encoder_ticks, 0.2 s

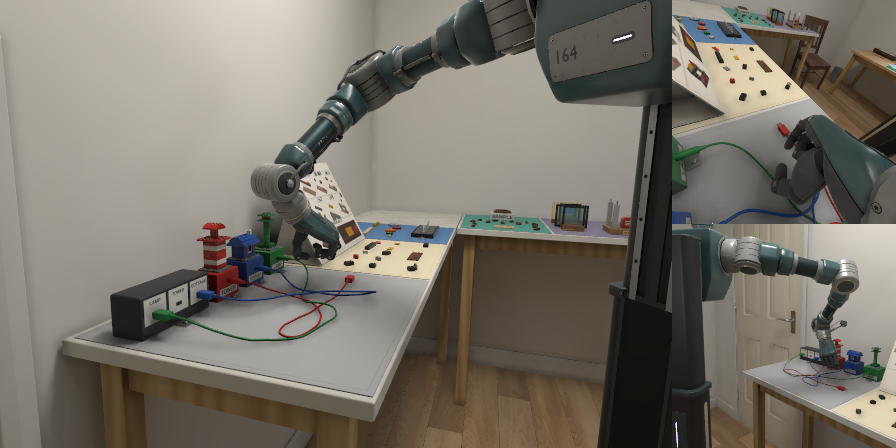R joints 68 68 -110 91 -102 92 32, 321 -469 59, 3 -36 -93, -100 -7 -1, 12, tips 17 28 106, 17 66 108, 7 44 74, -10 40 66, -22 39 59. Torso joints 828. Base. Camera 524 428 281, -27 -95 -15, -96 27 1
2821,2819,798,3082,883,3091,2416,12,17,28,106,17,66,108,7,44,74,-10,40,66,-22,39,59,828,0,0,2048

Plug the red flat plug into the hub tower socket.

2779,2826,823,3042,989,3071,2522,13,17,28,106,17,66,108,6,44,74,-10,40,66,-21,39,59,828,0,0,2048
